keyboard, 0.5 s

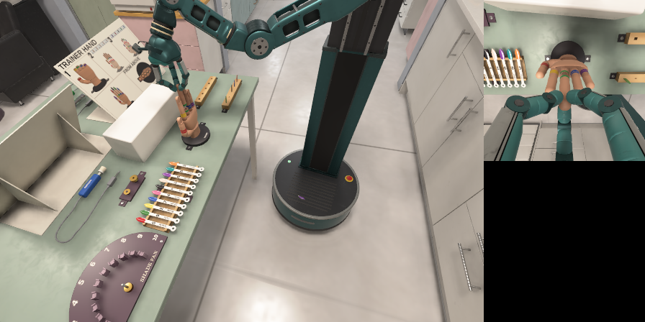R -245 449 672, 4 100 -1, 73 -2 69, 7, tips 0 -11 152, 10 6 152, -11 6 152. Base. Camera 1556, -6 79 61, 100 7 0

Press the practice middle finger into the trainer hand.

> f13 k1 l1 x7 index 0 1 -1
